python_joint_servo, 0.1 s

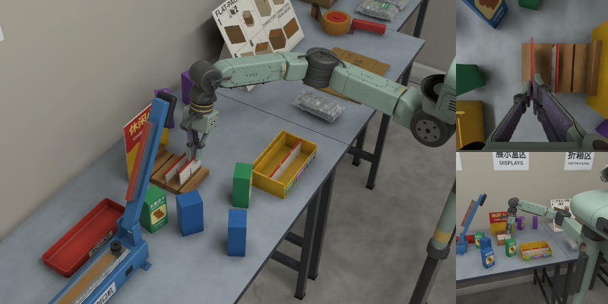R joints 8 93 -80 69 -84 90 -28, 786 334 893, 0 22 -98, 100 -1 0, 2. Torso joints 618. Base. Camera 32 1394 2098, 38 -63 -68, -85 -53 1
arm.servo_j([0.135, 1.631, -1.388, 1.201, -1.472, 1.567, -0.485])
arm.gripper.move(0.002)
torso.move(0.618)
base.move(0.000, 0.000, 0.000)

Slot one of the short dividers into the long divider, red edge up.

arm.servo_j([0.167, 1.676, -1.355, 1.258, -1.455, 1.612, -0.368])
arm.gripper.move(0.000)
